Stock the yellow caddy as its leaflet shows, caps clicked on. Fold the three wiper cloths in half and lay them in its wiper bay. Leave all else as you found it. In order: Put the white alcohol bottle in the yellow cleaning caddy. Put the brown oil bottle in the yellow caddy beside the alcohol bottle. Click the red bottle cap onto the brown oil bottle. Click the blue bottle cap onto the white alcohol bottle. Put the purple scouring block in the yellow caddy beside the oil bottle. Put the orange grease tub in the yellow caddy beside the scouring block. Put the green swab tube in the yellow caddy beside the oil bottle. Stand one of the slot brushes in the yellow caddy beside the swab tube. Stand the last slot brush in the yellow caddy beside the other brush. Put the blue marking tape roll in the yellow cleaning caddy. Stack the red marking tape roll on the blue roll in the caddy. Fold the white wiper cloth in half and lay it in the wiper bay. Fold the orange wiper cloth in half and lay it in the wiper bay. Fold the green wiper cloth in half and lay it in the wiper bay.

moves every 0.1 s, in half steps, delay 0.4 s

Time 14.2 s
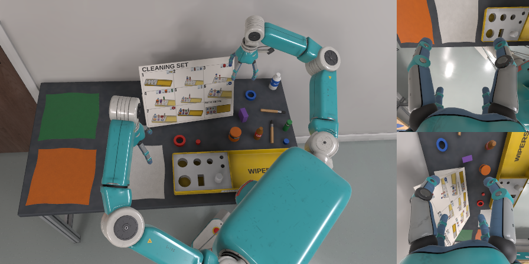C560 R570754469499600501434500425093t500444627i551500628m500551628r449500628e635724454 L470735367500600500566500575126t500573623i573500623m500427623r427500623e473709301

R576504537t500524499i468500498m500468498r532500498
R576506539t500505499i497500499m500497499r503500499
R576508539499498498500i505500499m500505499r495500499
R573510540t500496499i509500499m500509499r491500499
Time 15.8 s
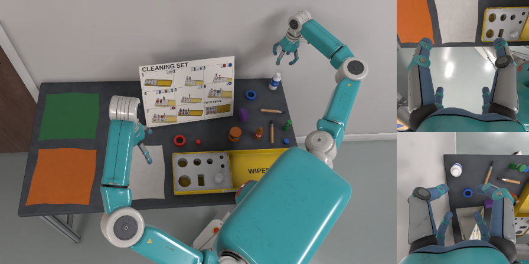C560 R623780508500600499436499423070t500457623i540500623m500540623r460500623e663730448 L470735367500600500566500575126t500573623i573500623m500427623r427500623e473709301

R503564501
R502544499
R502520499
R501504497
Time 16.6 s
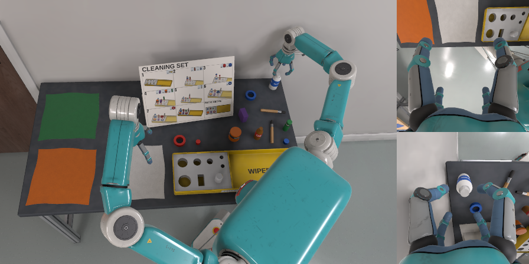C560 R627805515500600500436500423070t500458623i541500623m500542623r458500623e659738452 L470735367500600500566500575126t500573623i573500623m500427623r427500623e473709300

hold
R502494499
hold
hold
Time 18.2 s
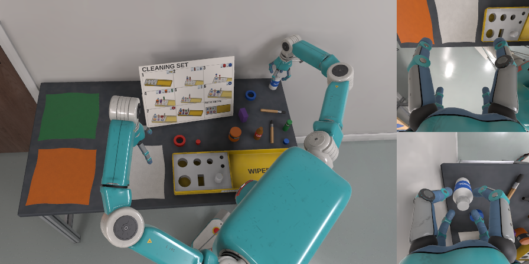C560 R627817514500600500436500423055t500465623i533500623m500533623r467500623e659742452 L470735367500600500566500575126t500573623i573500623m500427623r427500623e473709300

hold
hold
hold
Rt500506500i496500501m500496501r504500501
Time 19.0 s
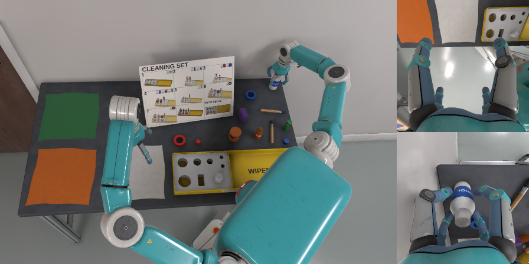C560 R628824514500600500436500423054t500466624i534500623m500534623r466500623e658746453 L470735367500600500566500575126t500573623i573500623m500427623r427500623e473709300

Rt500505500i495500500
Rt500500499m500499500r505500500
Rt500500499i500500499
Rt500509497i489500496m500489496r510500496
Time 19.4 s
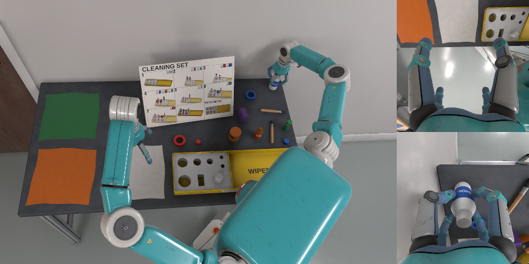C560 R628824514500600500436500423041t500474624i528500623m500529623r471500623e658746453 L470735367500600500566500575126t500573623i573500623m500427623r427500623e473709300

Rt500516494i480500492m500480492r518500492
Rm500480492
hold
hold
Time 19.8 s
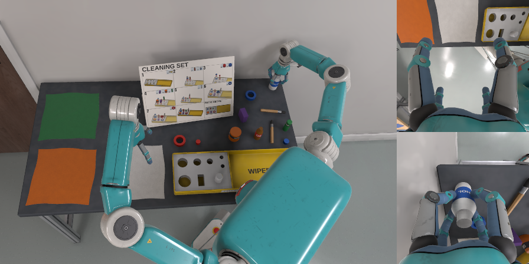C560 R628824514500600500436500423040t500475623i527500623m500528624r475500624e658746453 L470735367500600500566500575126t500573623i573500623m500427623r427500623e473709300

hold
R500478500
R500456500
R502432499
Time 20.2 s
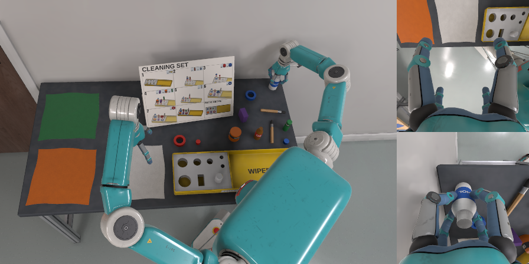C560 R628824514500600500436500423036t500477623i526500623m500526623r476500623e658746453 L470735367500600500566500575126t500573623i573500623m500427623r427500623e473709300

R502416499i480500492m501480492r518500492e511460490
R500410496t500516493i478500490m501477490r520500490
R495412489t500517492i476500488m501475488r522500489
R485422474t500518492i475500488m501474488r523500489
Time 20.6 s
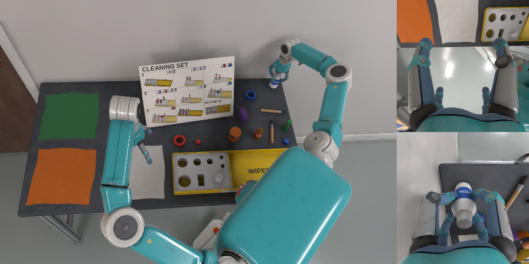C560 R627818514500600500436500423036t500477623i526500623m500526623r476500623e659744452 L470735367500600500566500575126t500573623i573500623m500427623r427500623e473709300

R475434457m501474488
R465456441m501475488
R456476432
R454488427
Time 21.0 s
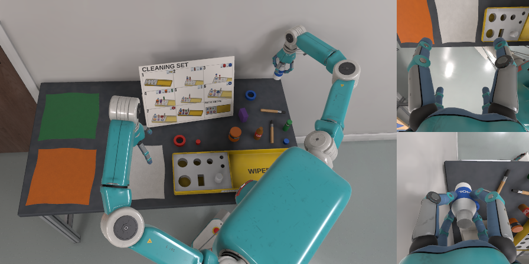C560 R626799512500600500436500423036t500477623i526500623m500526623r476500623e661736450 L470735367500600500566500575126t500573623i573500623m500427623r427500623e473709300

R454494427
R454496427
R455496426
R454494427
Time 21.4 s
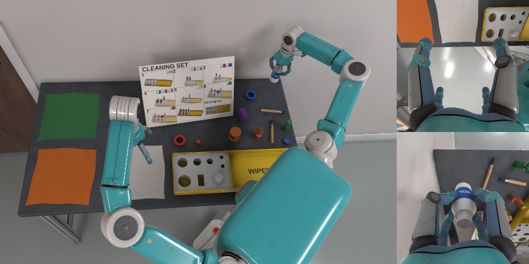C560 R618792499500600500436500423036t500477623i526500623m500526623r476500623e666731447 L470735367500600500566500575126t500573623i573500623m500427623r427500623e473709300

R454494427m501474488
R454496427m501474488
R454496427m501474488
R454496427m501474488e479502512
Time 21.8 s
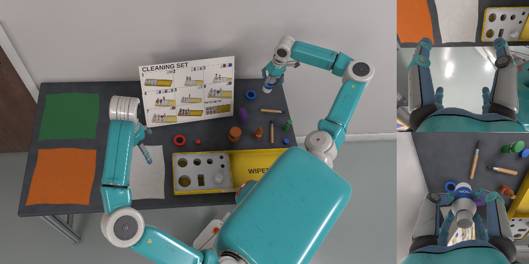C560 R607791483500600501436500423036t500477623i526500623m500526623r476500623e668729445 L470735367500600500566500575126t500573623i573500623m500427623r427500623e473709300

R454496427499500498500m501474488e472502516
R454494427m501474488e462502518
R453496430m502474488
R449496431m502474488
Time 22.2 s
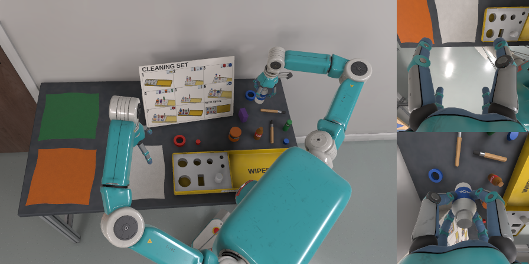C560 R596791467499600501436500423036t500477623i526500623m500526623r476500623e666729446 L470735367500600500566500575126t500573623i573500623m500427623r427500623e473709300

R445496433m502474488
R441496437m502474488
R439500443m502474488
R435500447m502474488
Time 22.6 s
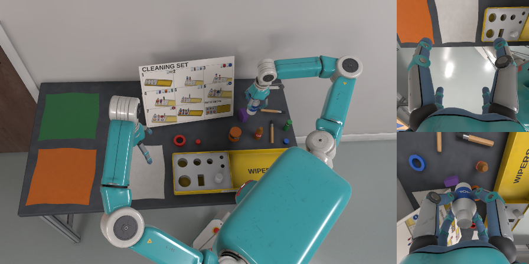C560 R585791452500600500436500423036t500477623i526500623m500526623r476500623e658730450 L470735367500600500566500575126t500573623i573500623m500427623r427500623e473709300

R433500448m502474488
R431500449m502474488
R430500452m502474488e409508500
R430500452m502474488e411506494
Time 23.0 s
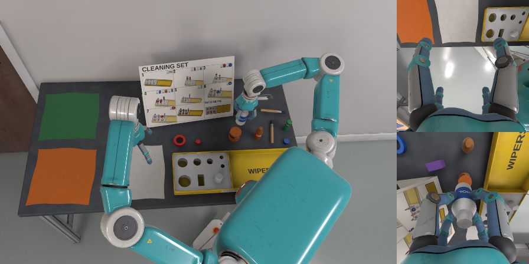C560 R572791438500600500436500423036t500477623i526500623m500526623r476500623e644733456 L470736367500600500566500575126t500573623i573500623m500427623r427500623e473709300

R432500451m502474488e412510489
R432502451m502474488e412510483
R430500452m502474488e414508477
R430500452501500502500m502474488e418504473
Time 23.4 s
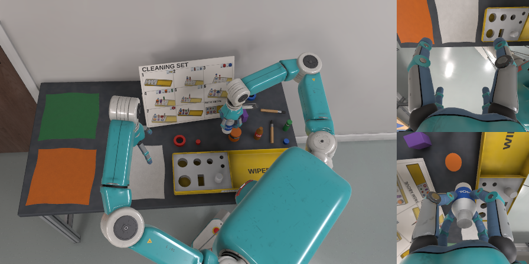C560 R556792428500600500436500423036t500477623i526500623m500526623r476500623e624736457 L470736367500600500566500575126t500573623i573500623m500427623r427500623e473709300

R432500451m502474488
R432500451m502474488
R430500452m503474488
R429504450m503474488
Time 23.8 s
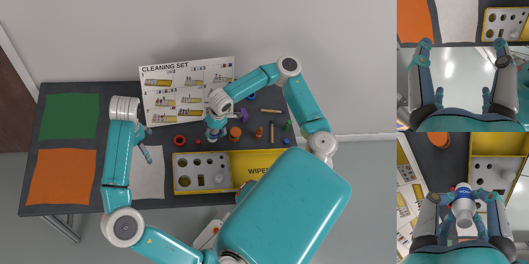C560 R540793417500600499436499424036t500477623i526500623m500526623r476500623e604738454 L470736367500600500566500575126t500573623i573500623m500427623r427500623e473709300

R432508451m503474488
R442526459m503474488
R456542468m503474488
R475546481m503474488
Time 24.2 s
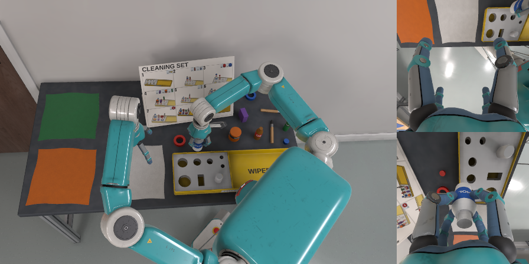C560 R524794406500600499436499424036t500477623i526500623m500526623r476500623e587740446 L470735367500600500566500575126t500573623i573500623m500427623r427500623e473709300

R492538493m503474488
R502522499m503474488
Rm503474488
Rm503474488
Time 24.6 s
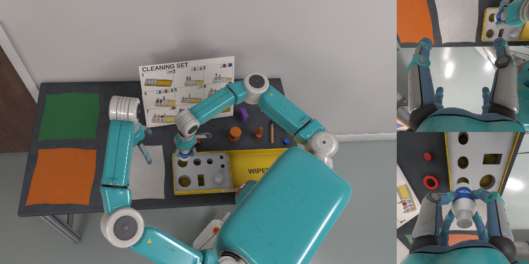C560 R512801398500600499436499423036t500477623i526500623m500526623r476500623e574744436 L470736367500600500566500575126t500573623i573500623m500427623r427500623e473709300

R502496499502500499500m503474488
Rm503474488
Rm503474488
Rm503474488
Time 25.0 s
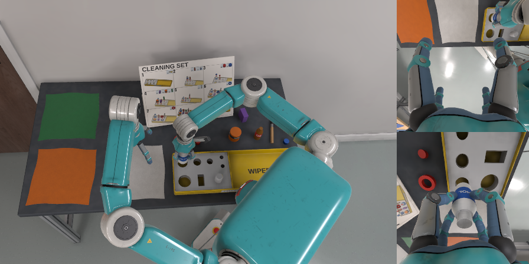C560 R512806398500600499436499424036t500477623i526500623m500526623r476500623e573747435 L470735367500600500566500575126t500573623i573500623m500427623r427500623e473709300

Rm503474488
R504496498m503474488
Rm504474488
Rm504474488
Rm504474488
Rm504474488
Rm504474488
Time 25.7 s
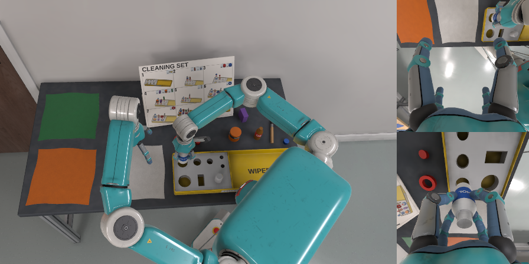C560 R512806398500600500436500424036t500477623i526500623m500526623r476500623e573747435 L470736367500600500566500575126t500573623i573500623m500427623r427500623e473709300

R501498497m504474488
R502504499m504474488r523501489
R502512499i474501488m504474488
R500518500i474501488m504474488e503504501
R501520502m504474488
R501520502m504474487
R500518500i474501487m504474487
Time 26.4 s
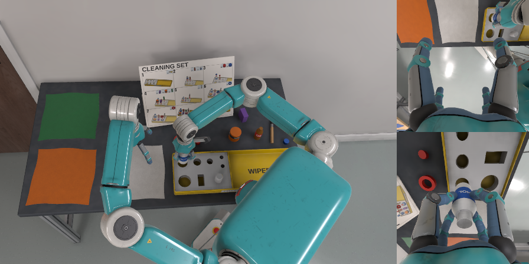C560 R512806398500600500436500424036t500477623i526500623m500526623r476500623e573747435 L470735367500600500566500575126t500573623i573500623m500427623r427500623e473709300

R500512500i474501487m504474487r522501489
R502508499t501518492i474501487m504474487r522501489
R502502499t501518492i474501487m504474487r522501489
Rt501518492i474501487m504474487r522501489
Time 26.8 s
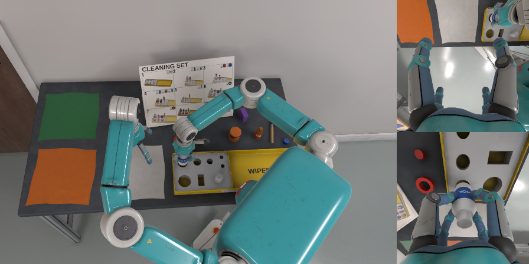C560 R512811398500600500436500423036t500477623i525500623m500526623r476500623e573749435 L470736367500600500566500575126t500573623i573500623m500427623r427500623e473709300

Rt501518492i474501487m504474487r522501489
Rt501518492i474501487m504474487r522501489
R502498499i474501487m504474487r522501489
R502502499i474501487m504474487r522501489
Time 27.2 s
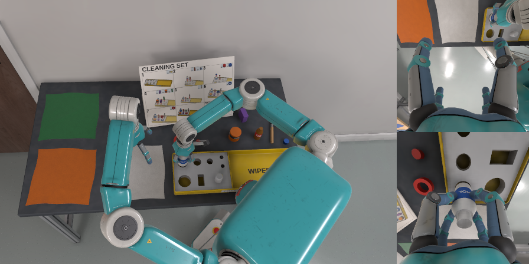C560 R512814399500600500436500424036t500477623i525500623m500526623r476500623e573751435 L470736367500600500566500575126t500573623i573500623m500427623r427500623e473709300

R502508499i474501487m504474487r522501489
R501514497t501518492i474501487m504474487r522501489
R501516497t501518492i474501487m504474487r522501489
R502516499t501518492i474501487m504474487r522501489
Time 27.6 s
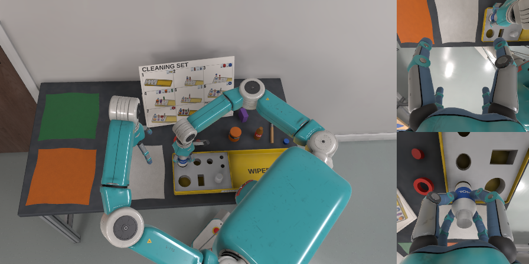C560 R512814399500600500436500424036t500477623i525500623m500526623r476500623e573751435 L470735367500600500566500575126t500573623i573500623m500427623r427500623e473709300

R502516499t501518492i474501487m504474487r522501489
R502516499t501518492i474501487m504474487r522501489
R500514500t501518492i474501487m504474488
R500510500t501518492i474501487m504474488
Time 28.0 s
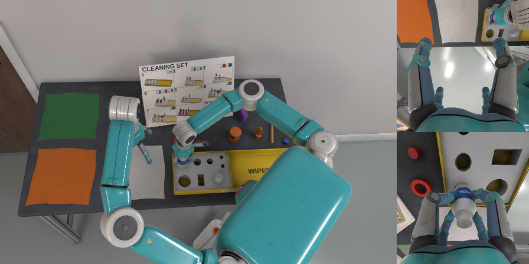C560 R512817399500600500436500423036t500477623i525500623m500526623r476500623e573753434 L470736367500600500566500575126t500573623i573500623m500427623r427500623e473709300

R502504499t501518492i474501487m504474488
Rt501518492i474501487m504474488
Rt501518492i474501487m504474488
Rt501518492i474501487m504474488
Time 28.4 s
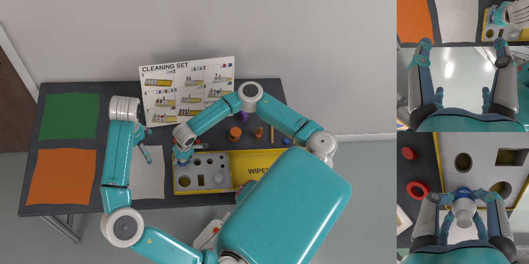C560 R512822399500600500436500424036t500477623i525500623m500526623r476500623e573755434 L470736367500600500566500575126t500573623i573500623m500427623r427500623e473709300

Rt501518492i474501487m504474488r522501490
R502500499t500509497i486500495m503486495r512500496
Rt500500499i499500500m500499500r501500500
Rt500499500i501500500m500501500r499500500
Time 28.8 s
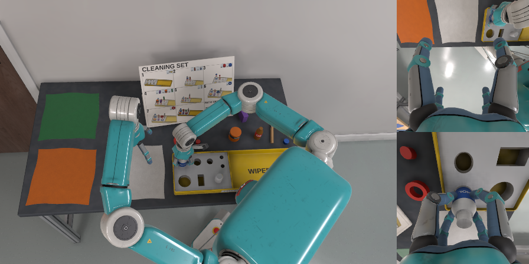C560 R512822399500600500436500424036t500477623i525500623m500526623r476500623e573756434 L470735367500600500566500575126t500573623i573500623m500427623r427500623e473709300

Rt500498500i502500500m500503500r498500500
Rt500497500i503500500m500503500r497500500
Rt500491500i508500500m500508500r492500500
Ri506500500m500506500
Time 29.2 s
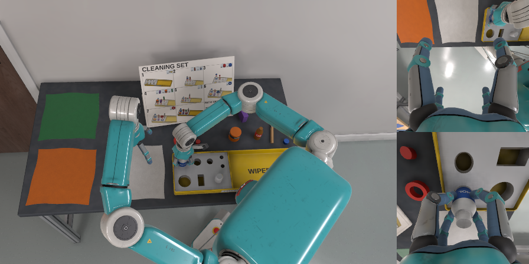C560 R512822399500600500436500424037t500476624i526500623m500526623r475500623e573756434 L470735367500600500566500575126t500573623i573500623m500427623r427500623e473709300

Rt500495500m500503500
Ri501500500r498500500
hold
hold
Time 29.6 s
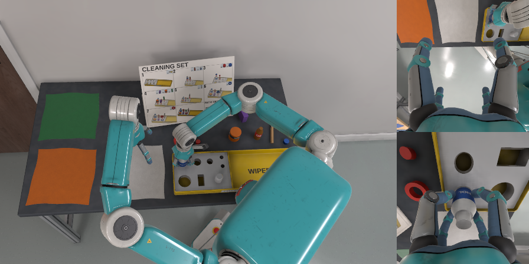C560 R512823399500600500436500424046t500471624i530500623m500531623r471500623e573756434 L470736367500600500566500575126t500573623i573500623m500427623r427500623e473709300

hold
R502484499
R502470499
R502456499
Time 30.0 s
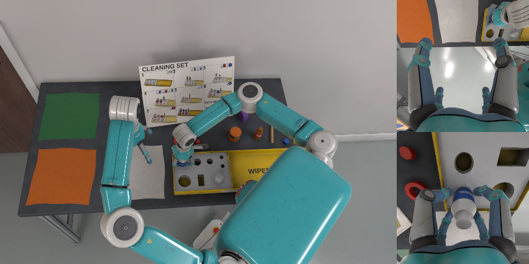C560 R512823399500600500436500424055t500466624i534500623m500534623r467500623e573756434 L470735367500600500566500575126t500573623i573500623m500427623r427500623e473709300

R500446500
R500440500
R501442497
R501454497
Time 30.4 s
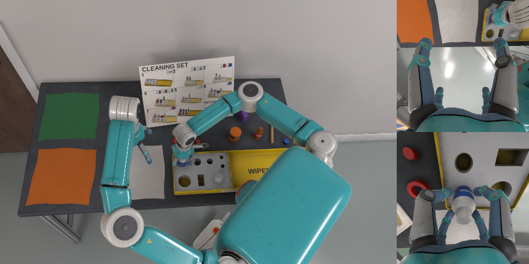C560 R512820399500600500436500423054t500466624i534500623m500534623r467500623e573754434 L470735367500600500566500575126t500573623i573500623m500427623r427500623e473709300

R502466499e504476503
R502480499
hold
hold
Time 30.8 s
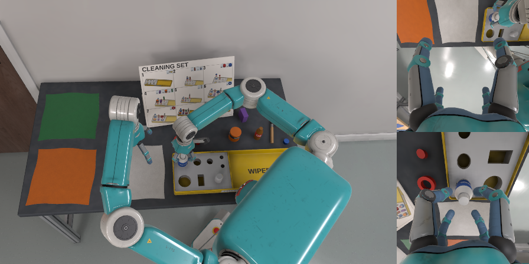C560 R512808399500600500436500423054t500466624i534500623m500534623r467500623e573748435 L470735367500600500566500575126t500573623i573500623m500427623r427500623e473709300

hold
R517494507
R536492516
R559488525
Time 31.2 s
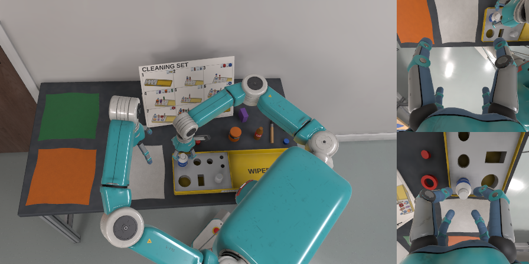C560 R512804399500600500436500424054t500466624i534500623m500534623r467500623e573745435 L470736367500600500566500575126t500573623i573500623m500427623r427500623e473709300

R573486531
R577486536
R577486536
R579488535
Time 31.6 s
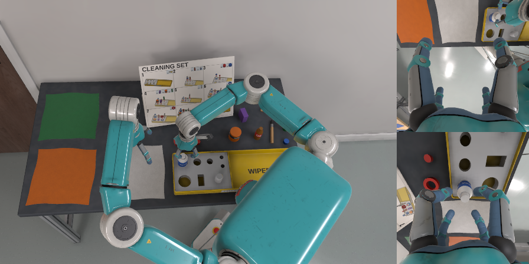C560 R515803401500600500436500424054t500466624i534500623m500534623r467500623e576745438 L470736367500600500566500575126t500573623i573500623m500427623r427500623e473709300

R579490535
R578492533
R580494532r499500500e584486526
R580496532e586482521
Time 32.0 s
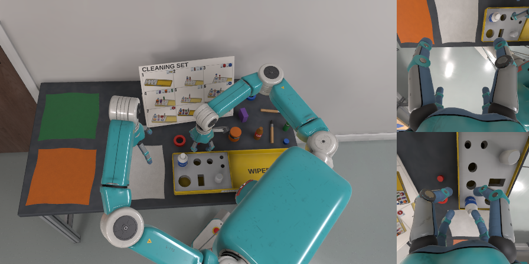C560 R531801408500600500436500423054t500466624i534500623m500534623r467500623e591743448 L470735367500600500566500575126t500573623i573500623m500427623r427500623e473709300

R578496533499500498500
R578496533
R578498533
R579498535
